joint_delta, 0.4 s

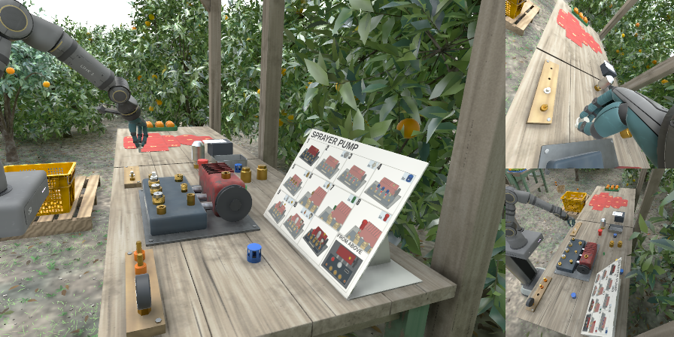R joints -38 21 -6 107 41 22 -54, 443 307 171, 0 0 -100, 60 80 0, 5, tips 13 29 104, 20 46 106, 6 48 105. Torso joints 588. Base. Camera 403 -913 412, 35 90 -27, 94 -35 3

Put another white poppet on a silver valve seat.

R691429516592601572263495t501506498i499497499m500498499 B500500500
